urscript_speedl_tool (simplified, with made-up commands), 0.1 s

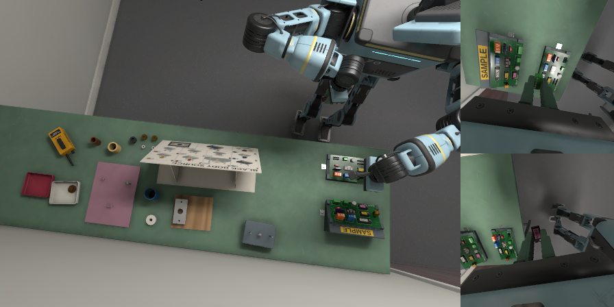R 368 1030 454, -1 100 0, -4 0 100, 14. L 479 1066 154, 0 100 0, 11 0 99, 13. Base. Camera 1302, 0 97 23, 100 0 0

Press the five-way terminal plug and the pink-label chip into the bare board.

right: speedl(in_tool([0.000, 0.000, 0.000, 0.00, 0.00, 0.00]), a=5)
right: rq_move(255)
left: speedl(in_tool([0.000, 0.000, 0.000, 0.00, 0.00, 0.00]), a=5)
left: rq_move(255)
set_base([-0.013, 0.038, -0.01])
